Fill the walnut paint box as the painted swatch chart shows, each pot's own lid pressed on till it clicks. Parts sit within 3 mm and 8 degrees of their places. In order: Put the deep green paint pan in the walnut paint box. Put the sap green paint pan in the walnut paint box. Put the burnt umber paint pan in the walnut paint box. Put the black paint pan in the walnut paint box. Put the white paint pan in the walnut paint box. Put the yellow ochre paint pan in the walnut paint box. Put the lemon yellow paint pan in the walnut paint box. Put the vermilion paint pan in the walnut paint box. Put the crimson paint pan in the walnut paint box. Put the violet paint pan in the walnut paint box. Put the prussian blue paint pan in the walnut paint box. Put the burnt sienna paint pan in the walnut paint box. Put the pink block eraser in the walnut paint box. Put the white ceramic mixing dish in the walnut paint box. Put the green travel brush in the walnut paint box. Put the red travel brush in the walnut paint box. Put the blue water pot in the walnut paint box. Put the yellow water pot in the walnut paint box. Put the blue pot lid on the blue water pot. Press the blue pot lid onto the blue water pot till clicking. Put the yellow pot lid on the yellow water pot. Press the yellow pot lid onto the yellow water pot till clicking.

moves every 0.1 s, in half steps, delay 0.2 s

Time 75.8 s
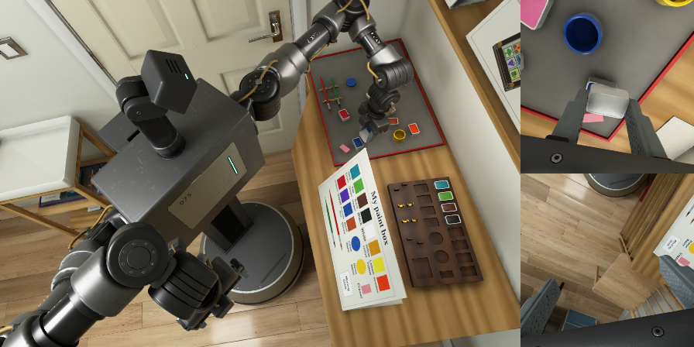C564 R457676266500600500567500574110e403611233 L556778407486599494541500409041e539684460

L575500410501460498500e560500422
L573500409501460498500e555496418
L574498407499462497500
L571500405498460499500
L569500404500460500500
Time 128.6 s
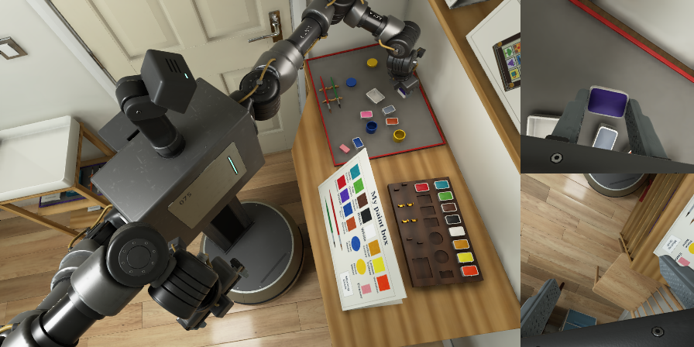C564 R457676266500600500567500574110e403611233 L594777451527596513542501409041e528682468

L494500426500540500500
L493500428500540500500
L493500428499540502500
L493500428499540502500
L496500427498540499500
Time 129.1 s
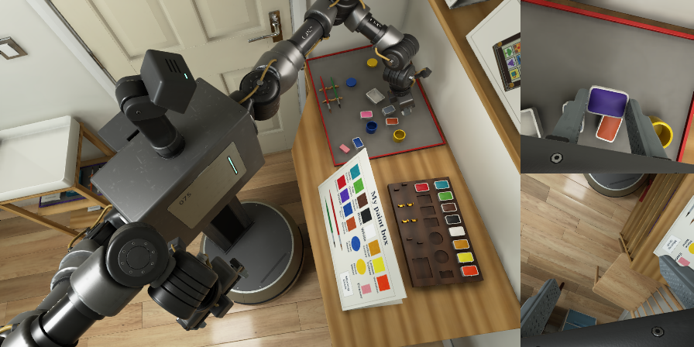C564 R457676266500600500567500574110e403611233 L592778432530595503508501400041e531682466

L497500428498540499500
L497500429500538500500
L497500428500540500500
L500500427500540500500
L500500427499540502500
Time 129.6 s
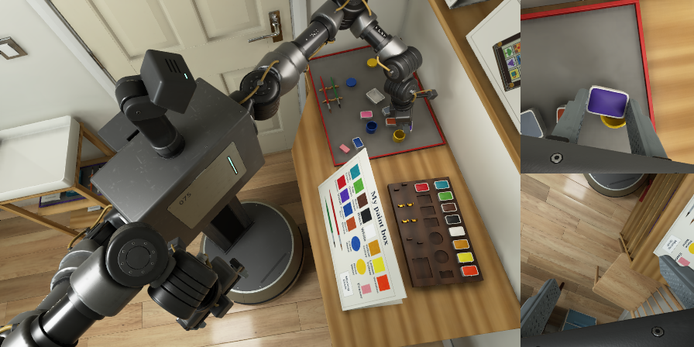C564 R457676266500600500567500574110e403611233 L591778414529595492473500404041e536683462

L500498427499540502500
L502498428500540500500
L502498428500540500500
L502500428500540500500
L504500428498540499500
